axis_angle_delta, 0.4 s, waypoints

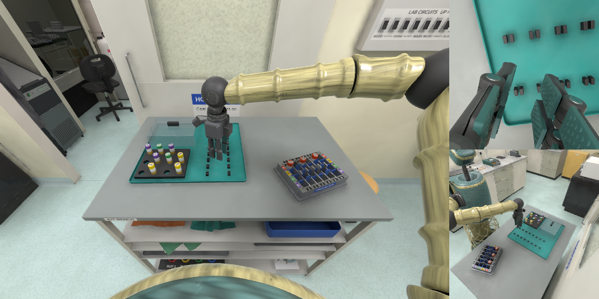R 598 127 120, 0 0 -100, 97 -25 0, 29. Head 11 42. Camera 133 15 554, 73 14 -66, 19 -98 0

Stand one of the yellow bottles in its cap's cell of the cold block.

position: -4.1 15.2 -1.6; rotation: 0.97 -0.25 0.04 0.3
head: 0.1 0.0
